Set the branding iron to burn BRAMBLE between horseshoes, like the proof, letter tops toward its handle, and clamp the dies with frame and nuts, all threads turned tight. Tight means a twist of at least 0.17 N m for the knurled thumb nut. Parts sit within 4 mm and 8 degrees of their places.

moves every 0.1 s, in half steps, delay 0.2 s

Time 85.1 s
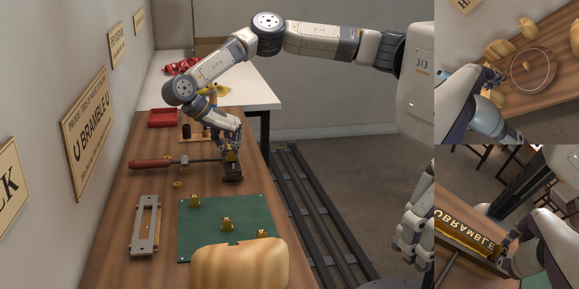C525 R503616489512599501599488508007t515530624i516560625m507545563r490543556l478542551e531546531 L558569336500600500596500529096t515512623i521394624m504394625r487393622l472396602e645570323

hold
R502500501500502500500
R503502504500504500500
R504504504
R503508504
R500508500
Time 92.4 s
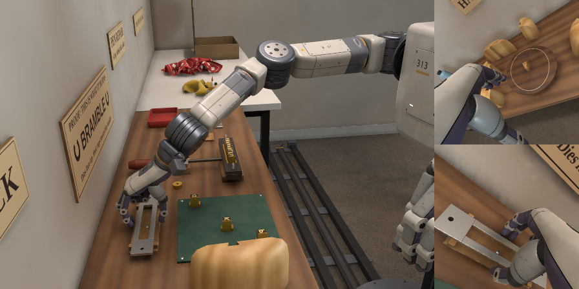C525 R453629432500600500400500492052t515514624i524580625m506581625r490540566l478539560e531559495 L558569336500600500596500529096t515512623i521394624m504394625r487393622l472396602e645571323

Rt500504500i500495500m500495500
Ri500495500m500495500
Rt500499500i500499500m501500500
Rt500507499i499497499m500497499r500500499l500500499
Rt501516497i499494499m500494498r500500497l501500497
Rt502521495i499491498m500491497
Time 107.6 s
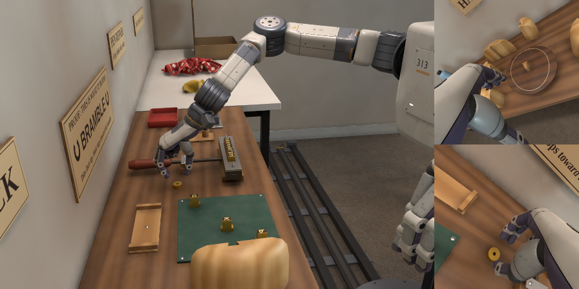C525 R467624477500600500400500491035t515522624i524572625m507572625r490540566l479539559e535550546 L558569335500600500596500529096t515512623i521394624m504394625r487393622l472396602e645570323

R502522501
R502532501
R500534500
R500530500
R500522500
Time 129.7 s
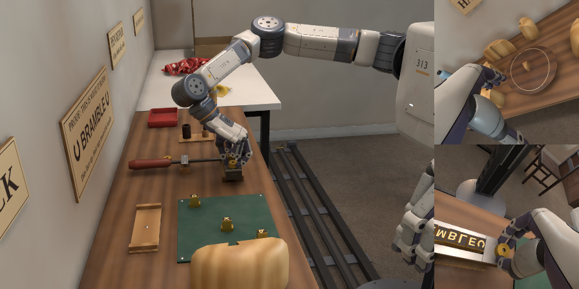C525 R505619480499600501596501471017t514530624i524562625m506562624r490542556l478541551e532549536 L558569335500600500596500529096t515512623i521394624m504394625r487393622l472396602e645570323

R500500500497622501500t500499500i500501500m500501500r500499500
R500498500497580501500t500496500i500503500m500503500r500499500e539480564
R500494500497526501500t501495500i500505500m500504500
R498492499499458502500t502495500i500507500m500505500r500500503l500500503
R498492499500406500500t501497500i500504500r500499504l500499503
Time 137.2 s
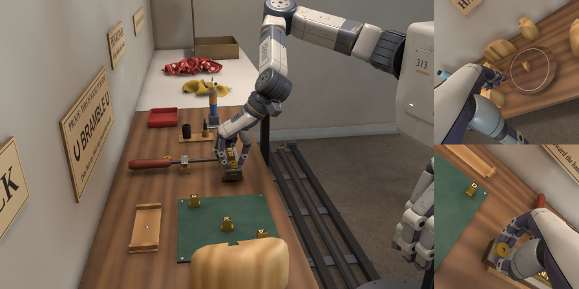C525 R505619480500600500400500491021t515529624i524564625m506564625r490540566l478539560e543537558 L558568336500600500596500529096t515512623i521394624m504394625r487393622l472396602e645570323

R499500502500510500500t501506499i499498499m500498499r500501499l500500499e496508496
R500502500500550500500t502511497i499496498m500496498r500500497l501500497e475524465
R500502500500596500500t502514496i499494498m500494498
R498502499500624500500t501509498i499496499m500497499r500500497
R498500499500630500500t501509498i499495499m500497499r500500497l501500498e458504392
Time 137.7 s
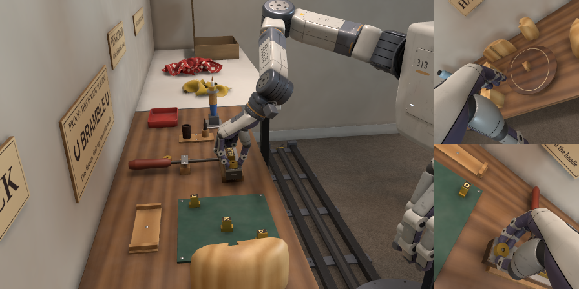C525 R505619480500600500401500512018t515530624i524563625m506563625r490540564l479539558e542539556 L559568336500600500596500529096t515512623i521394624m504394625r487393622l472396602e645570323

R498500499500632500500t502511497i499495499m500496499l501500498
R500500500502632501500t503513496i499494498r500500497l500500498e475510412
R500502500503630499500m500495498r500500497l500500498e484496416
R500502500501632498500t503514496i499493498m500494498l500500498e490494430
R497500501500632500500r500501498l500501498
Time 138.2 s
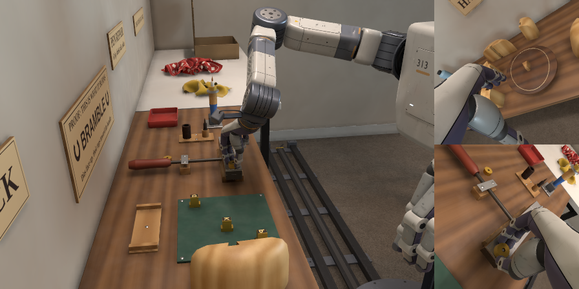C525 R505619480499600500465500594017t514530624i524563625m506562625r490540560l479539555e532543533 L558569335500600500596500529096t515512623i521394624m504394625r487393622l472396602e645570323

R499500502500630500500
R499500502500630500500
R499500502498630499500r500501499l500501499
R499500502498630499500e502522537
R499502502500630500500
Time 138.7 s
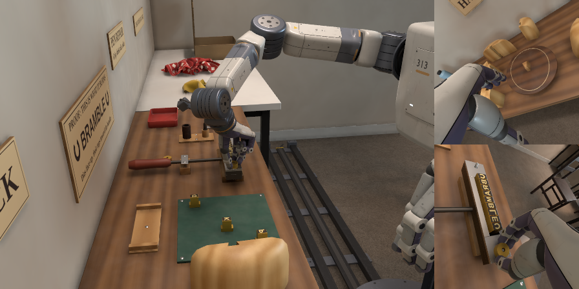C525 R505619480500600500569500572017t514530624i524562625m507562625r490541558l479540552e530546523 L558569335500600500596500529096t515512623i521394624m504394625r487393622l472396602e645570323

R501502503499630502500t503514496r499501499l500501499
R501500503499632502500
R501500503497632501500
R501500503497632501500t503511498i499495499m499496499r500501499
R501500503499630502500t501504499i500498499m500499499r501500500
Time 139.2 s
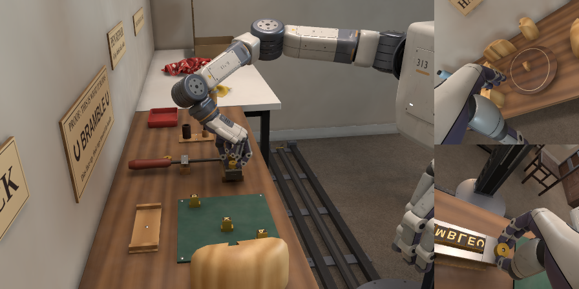C525 R504619480499600501595501470017t514530624i524562625m507562625r490542556l478542551e532551537 L558569335500600500596500529096t515512623i521394624m504394625r487393622l472396602e645570323

R501500503497622501500t500499500i500501500m500501500
R502498501497580501500t500497500i500503500m501503500r500499501
R502496501497526501500t501495500i500505500m500505500
R500492500499462502500t501495500i500506500m500506500r499500503l500500503
R498488499499414502500t501497500m500504500r500499504l500499504
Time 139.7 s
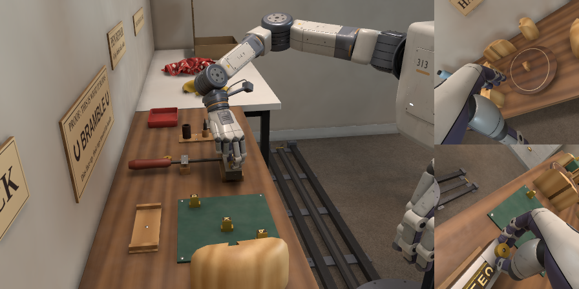C525 R505619480500600500536500407022t514528624i524564625m507565625r490542557l478542551e542549560 L559568336500600500596500529096t515512623i521394624m504394625r487393622l472396602e645570323

R499486497500388500500i499502500r500499507l501498506
R499484497500380500500l501498503
R500488500500378500500r500500504l500499502e463494399
R500494500502378501500r500500502l500500502
R500500500502380501500r500500502
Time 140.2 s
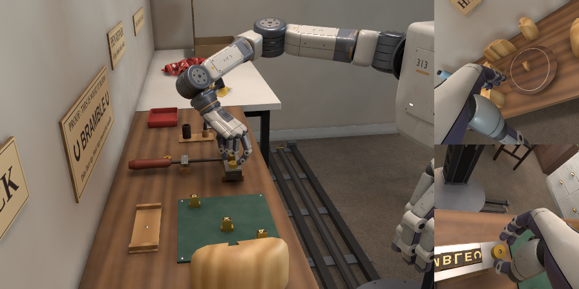C525 R504616480500600499591500458031t515524624i524569625m507570625r490540564l479540557e535551547 L558569335500600500596500529096t515512623i521394624m504394625r487393622l472396602e645570323

R500500500502380501500
R500500500502380501500l500500501e494466437
R500500500502380501500
R500498500502380501500e502458465
R500500500503380499500l501499501
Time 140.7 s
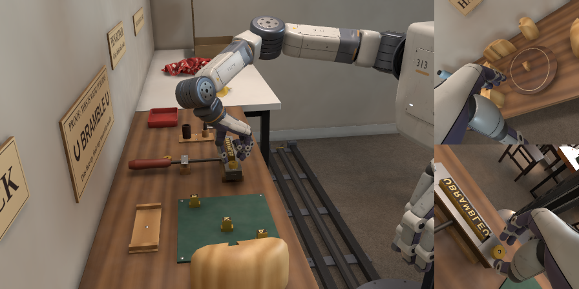C525 R505616480499600499583501555031t515524624i523569625m507570625r490540566l478540559e530548527 L558569336500600500596500529096t515512623i521394624m504394625r487393622l472396602e645570323

R500500500502382501500
R500502500502382501500
R500506500500382500500
R500512500500382500500t500505500i500496500m500495500e513474542
R502516501500382500500e516476553
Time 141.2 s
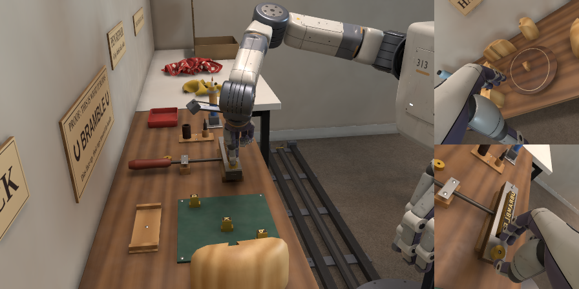C525 R504616480499600500496500600031t515524624i523569625m507570625r490540566l479539560e532539525 L558569335500600500596500529096t515512623i521394624m504394625r487393622l472396602e645570323

R502516501500390500500i500496500m500495500
R503510499500428500500t500504500i500496500m500495500
R500504500500468500500t500499500i500496500m500495500
Rt500499500i500501500m499500500
Rt501505499i500499500m499498499r500500499l500500499
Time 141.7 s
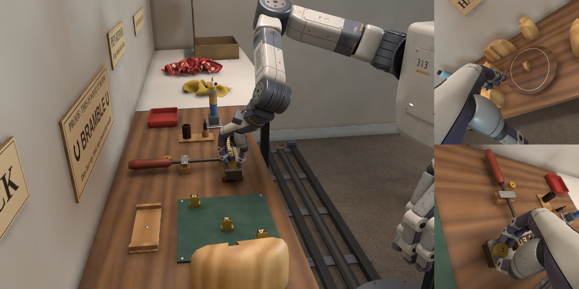C525 R505619480500600500424500565021t515529624i524565625m507564625r490540566l479539560e535535537 L558568336500600500596500529096t515512623i521394624m504394625r487393622l472396602e645570323

Rt501512497i499496499m499496498r500500497l500500497
R500500500500508500500t502519495i499492498m500492497
R500500500500518500500t502524492i498489496m500489495r500500497l501500497
R498500499500542500500i499489496m500489495r500500497l501501497
R498500499500570500500t503524491i498487496m500488495r500500497
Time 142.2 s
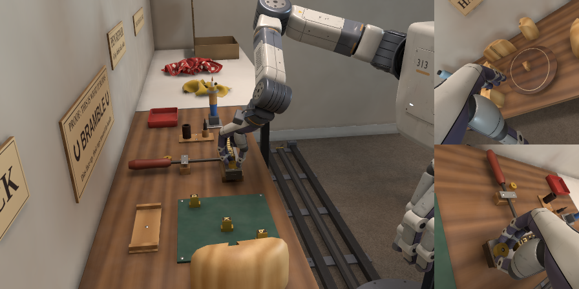C525 R505619480500600500425500566017t515530624i524564625m506562625r490540563l479539557e535535537 L558569336500600500596500529096t515512623i521394624m504394625r487393622l472396602e645570323

R498500499500592500500t504524491r500500497l500500498
R498500499500602500500t506524491r500500497l500500498
R498500499500604500500i498489496l500500498e488524456
R499500502500604500500
R500500500500594500500t508525491m498486494r500501498l500501498
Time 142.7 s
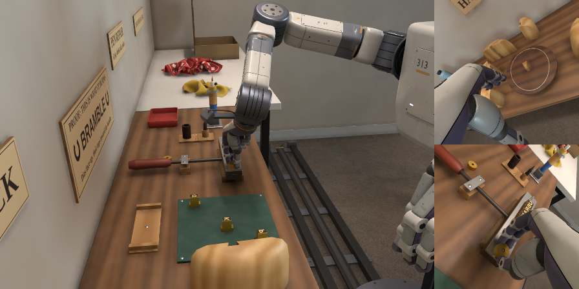C525 R505619480500600500482500598016t511531624i524562625m507562625r490540559l479540553e532539528 L558569335500600500596500529096t515512623i521394624m504394625r487393622l472396602e645570323

R502500501500576500500t508518495i499494498m498490496
R502500501500556500500t508517495m499490496
R502500501500538500500t508519494i499493498r499501499l500501499
R500500500500526500500t508522492i498492497m500489495
R500500500500520500500t508524492i498490497m500488495r499502499
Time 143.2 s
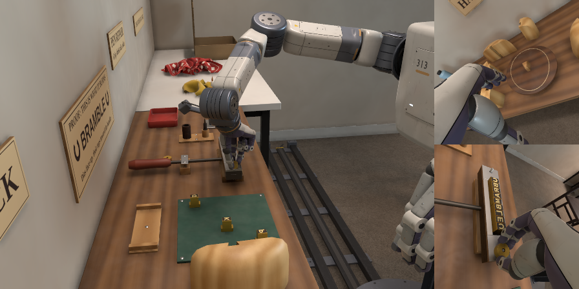C525 R505619480499600500547500588016t513530624i524562625m506562625r491541557l479541551e530545523 L558569336500600500596500529096t515512623i521394624m504394625r487393622l472396602e645570323

R499500502500520500500t508525491m499487494
R501500503500520500500
R499500502500520500500t509525491
R500500500500520500500
R502500501498520499500
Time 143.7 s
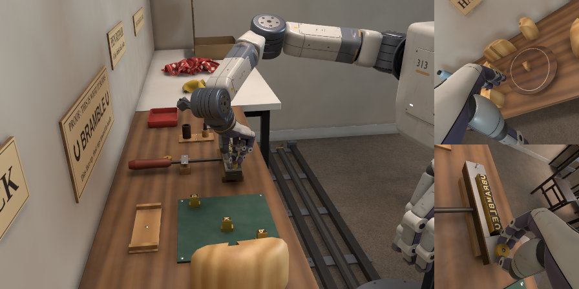C525 R504619480499600500562500579016t512531624i524561625m505562625r490543556l478542551e530546523 L558569335500600500596500529096t515512623i521394624m504394625r487393622l472396602e645570323

R502500501498520499500
R500500500500522500500
R500500500500522500500t511525490i497490496
R502500501500520500500
R501500503500520500500
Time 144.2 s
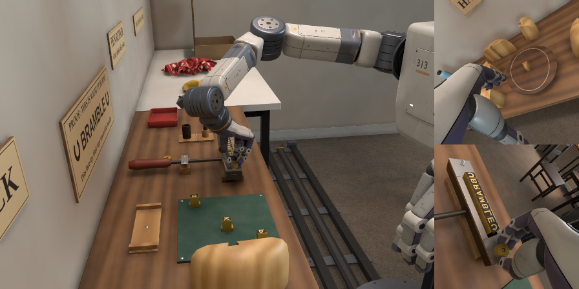C525 R504619480500600500574500567015t512531624i525561625m505561625r490543556l478542551e530548524 L558569335500600500596500529096t515512623i521394624m504394625r487393622l472396602e645570323

R501500503500520500500
R500500500500522500500
R500500500500522500500
R502500501500522500500t513525490i497489496
R500500500500494500500
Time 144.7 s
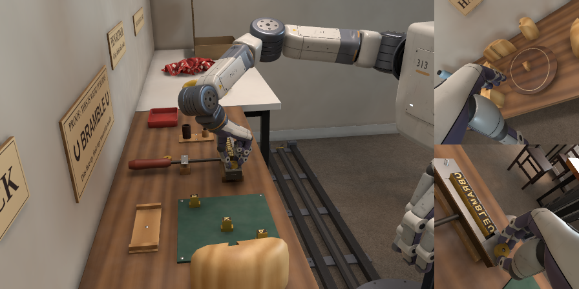C525 R504619480500600500584500554015t512531624i524561625m505561625r490543556l478542551e530549525 L558569335500600500596500529096t515512623i521394624m504394625r487393622l472396602e645570323

hold
Ri497487496m500490496
hold
hold
R499500506500502500500t507516495i499491497m501494497
R499498506499504502500t502504499i500498499m500499499
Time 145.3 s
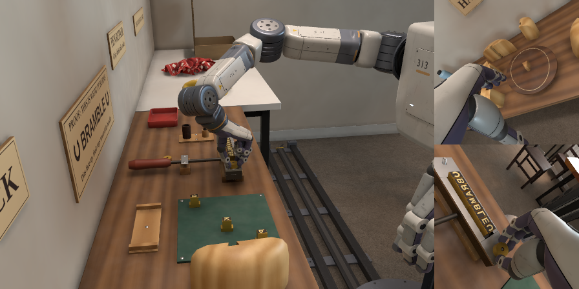C525 R505619479500600500584500555015t514531624i523563625m505560625r490543556l478542551e530549525 L558569335500600500596500529096t515512623i521394624m504394625r487393622l472396602e645570323

R499496506499502502500t500499500i500502500m500502500
R497494505499496502500t501497500i500504500m499504500
R498490504500486500500t502495500i500507500m500507500r500500501l500500501
R499490502502480501500t502495500i500504500m501508500r500500503l500499503
R501492498502474501500r500499503l501497504e502478487
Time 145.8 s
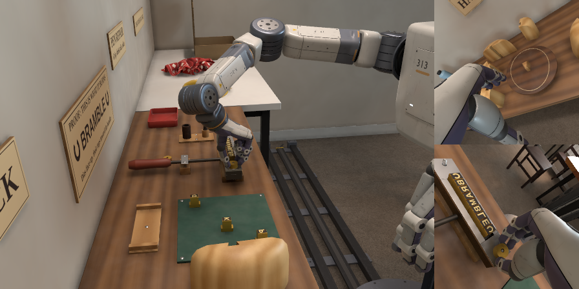C525 R505619480500600500583500556022t514527624i524566625m505563625r490543556l478542551e530549526 L558569336500600500596500529096t515512623i521394624m504394625r487393622l472396602e645570323

R501498498500472500500t500499500r500498507l500499504e502472483
R500506500500472500500r500499504l500499503
R500512500500474500500t500505500i500496500m500496500r500499506l501500505
R500510500
R500504500500496500500i500496500l501500503
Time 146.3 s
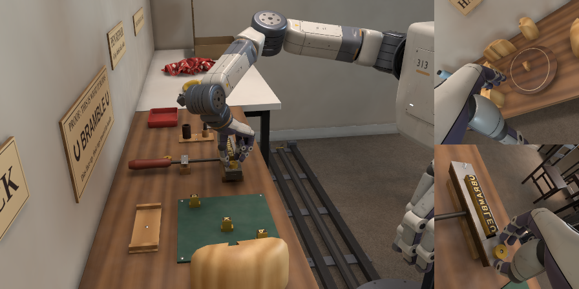C525 R505618480499600500569500572030t515524624i523569625m506570625r490541563l478540556e530544523 L558569335500600500596500529096t515512623i521394624m504394625r487393622l472396602e645570323

R500502500t500503500i500496500m500496500
Rt500499500i500496500
Rt500498500i500496500m500496500
Ri501500500m500496500
Ri500501500
R500500500500504500500t501505499i500497499m500499499
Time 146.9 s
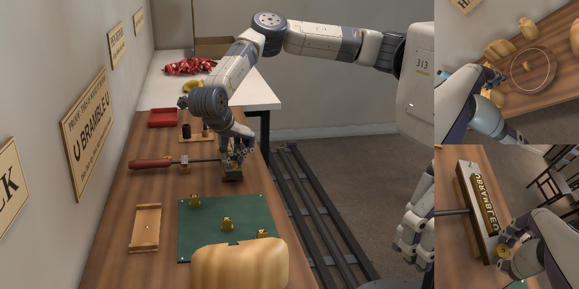C525 R505619480500600500566500575021t515527624i524562626m506563625r490540566l479539559e530545523 L558569336500600500596500529096t515512623i521394624m504394625r487393622l472396602e645570323

R500500500500510500500t501515497i499492498m500495498r500500498l500500498
R498500499500520500500t502522493i498488496m500491496r500500497
R498500499500530500500t502517495i498492497m500493497l501500497
R500500500500538500500t503517495i498491497m500491496r500500497
R500500500500542500500t504518495i498490497r500500497l501501498
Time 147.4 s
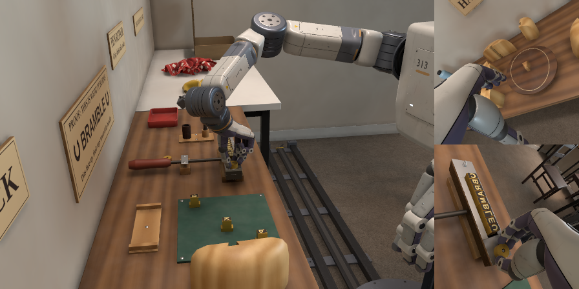C525 R505619480500600500573500569017t514530624i524561625m506562625r490540564l478539558e530545523 L558569335500600500596500529096t515512623i521394624m504394625r487393622l472396602e645570323

R500500500500544500500t506520494i498489497m499489496l501500498
R501500498500544500500t507523492i498489496m499487494r500500497l500500498
R501500498498538499500t509524492i498489496l500500498
R501500498498526499500t510524492r500501497l500500498
R500500500500518500500i497488496m499488495r500501497l500501498
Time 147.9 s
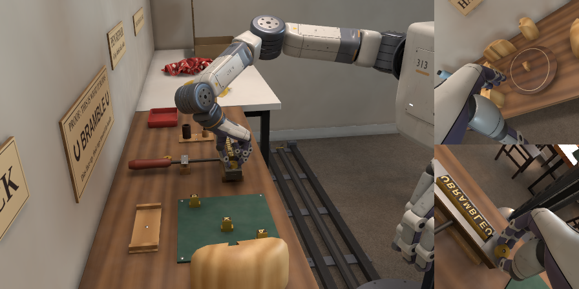C525 R505619480500600501592500539016t510530623i524560625m506562625r490540560l479540554e530547526 L558569336500600500596500529096t515512623i521394624m504394625r487393622l472396602e645570323

R500500500500516500500
R500500500500514500500t511524492r500501498l500501499
R501500498499514502500
R501500498499520502500
R501500498500532500500t510524491r499502499l500501499e504494515
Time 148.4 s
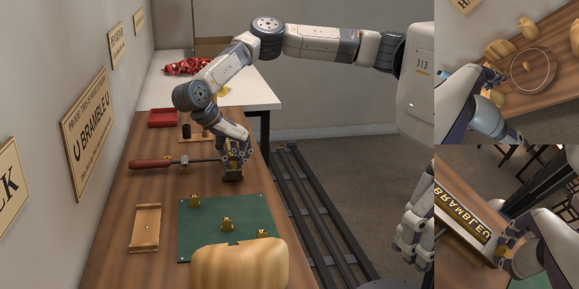C525 R505619480500600500597500525015t512530624i524559625m506562625r490541557l478541552e530548528 L558569336500600500596500529096t515512623i521394624m504394625r487393622l472396602e645570323

R501500498500532500500
hold
hold
R500500500500498500500
hold
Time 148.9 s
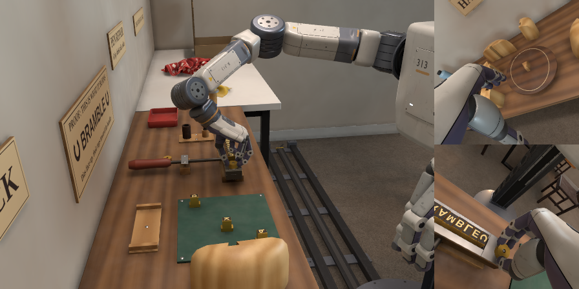C525 R505619480499600500600501507016t512530624i524559625m506562625r489543556l478542551e531547531 L558569336500600500596500529096t515512623i521394624m504394625r487393622l472396602e645570323

Rt512524491m500487494
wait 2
Rt508515496i498493498m500492497
Rt501503500i500499500m500498500
Rt500498500i500502500m499502500
Rt500497500i500504500m499504500
Rt501493500i501510500m500508500r500499501l500499501
Rt503493500i500511500r500499502
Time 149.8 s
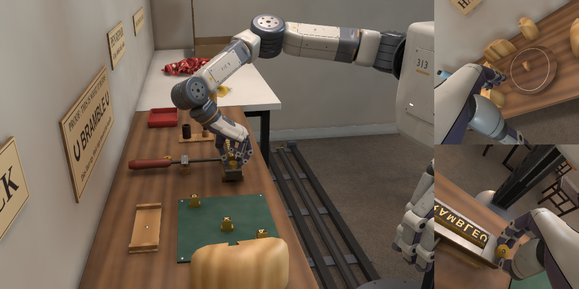C525 R505619480500600500600500508018t511528624i525560626m506563626r489543556l478542551e531547531 L558569336500600500596500529096t515512623i521394624m504394625r487393622l472396602e645570323

Rt503497500i499507500m501504500r500498506l501498505
Rr500499504l501499503
R500492500t501500500i499501500m500501500r500499507l501499506
R498472499500498500500
R487458507500490500500r500499504l501499504
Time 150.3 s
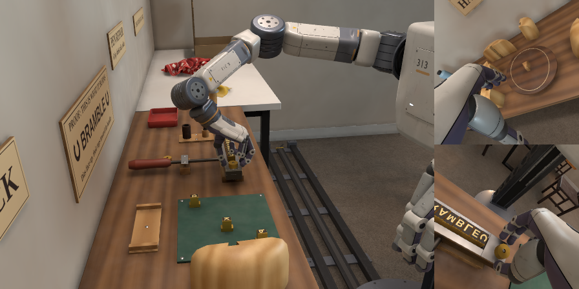C525 R505619480499600500600501508034t514522624i524571625m506571625r490541560l478540555e531547531 L558569335500600500596500529096t515512623i521394624m504394625r487393622l472396602e645570323

R465464525500468500500l500500502
R444480541500446500500r500500501
R430494550500428500500
R429500552500420500500l501500500
R432500551503414499500
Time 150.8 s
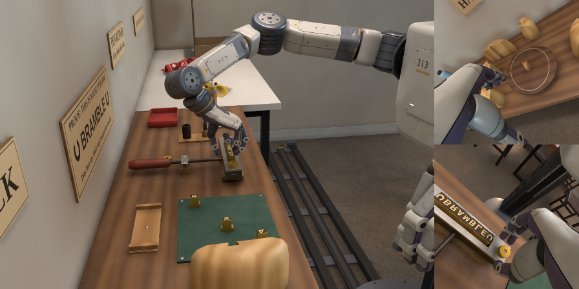C525 R499612485499600500596501527035t515522624i524572625m506571626r490540565l478539559e531545528 L559569336500600500596500529096t515512623i521394624m504394625r487393622l472396602e645570323

R436500548502414501500
R437500547502414501500e504480497
R436500548502414501500
R434500548502414501500
R436502548502414501500
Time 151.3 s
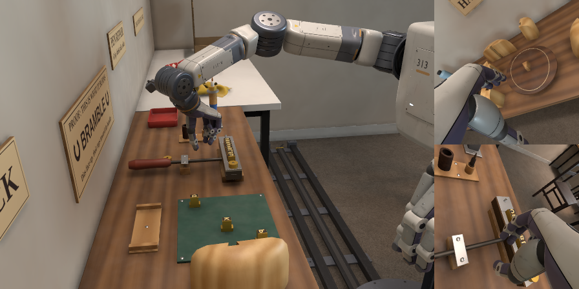C525 R482612497500600499556501583035t515522624i524572625m506571626r490541566l479539559e530544523 L558569335500600500596500529096t515512623i521394624m504394625r487393622l472396602e645570323

R436500548500414500500
R435502550500412500500
R434504548499414502500e515502568
R440516544501422503500e514514565
R453540537499440502500
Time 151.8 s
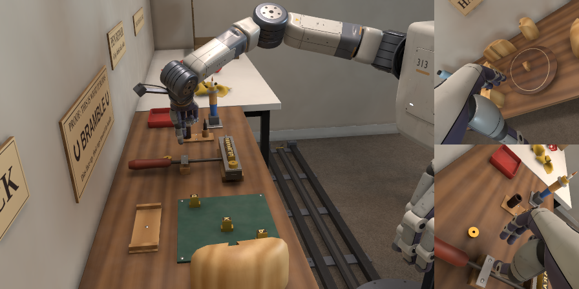C525 R466612509501600500487500599035t515522624i524572625m506571626r490541566l479539559e532540532 L558569335500600500596500529096t515512623i521394624m504394625r487393622l472396602e645570323

R466558523499458502500
R480556513499478502500
R490540506499490502500
R496520503e498516504
Re500510504
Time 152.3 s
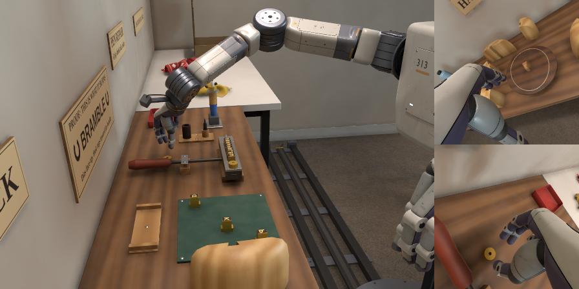C525 R456621516500600500444500583035t515522624i524572625m506571626r490541566l479539559e534545542 L558569336500600500596500529096t515512623i521394624m504394625r487393622l472396602e645570323

hold
hold
R501512498
R503524499
R503534499
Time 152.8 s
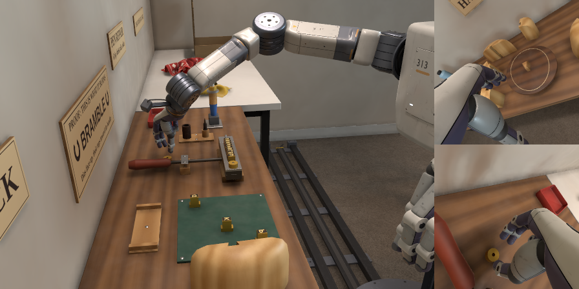C525 R455624517500600500443500582035t515522624i524572625m506571626r490541566l479539559e534547542 L558569336500600500596500529096t515512623i521394624m504394625r487393622l472396602e645570323

R500534500
R500530500
R500524500t500505500i500495500m500495500
hold
R502504501i500495500m500494500
